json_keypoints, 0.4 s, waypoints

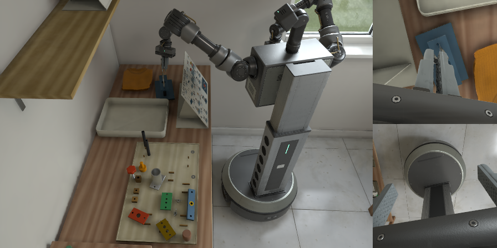R 377 -87 994, 0 0 -100, 0 -100 0, 110. L 372 598 1045, -22 15 -97, 60 80 -1, 6. Base. Camera -1050 735 2063, 67 -12 -73, -20 -98 -2
{"right": {"points": [376.7, -87.0, 1114.1, 376.9, -22.1, 994.0, 376.9, -152.1, 994.1]}, "left": {"points": [398.1, 580.5, 1160.6, 379.9, 608.4, 1044.5, 364.3, 587.8, 1044.9]}, "base": [0.0, 0.0, 0.000]}

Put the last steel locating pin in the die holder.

{"right": {"points": [377.3, -86.3, 1114.3, 377.3, -21.4, 994.3, 377.3, -151.4, 994.4]}, "left": {"points": [453.7, 577.4, 1091.3, 424.5, 611.1, 979.3, 410.6, 590.4, 979.4]}}
